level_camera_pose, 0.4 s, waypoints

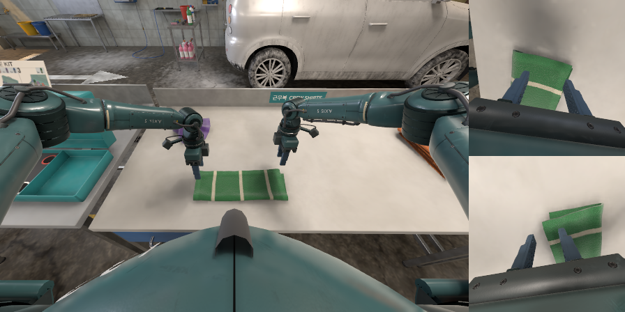R 189 490 430, -1 99 -13, 1 -13 -99, 41. L -134 495 377, 0 99 -14, 0 14 99, 60. Base. Head 0 48. Camera 1392, 0 74 67, 100 0 0
R547622357499599487501487401041 L467624344500599486500514599060 B500500500 E500500

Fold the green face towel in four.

R546623354501600491523491403041 L459620345500600491500509600057 E499500
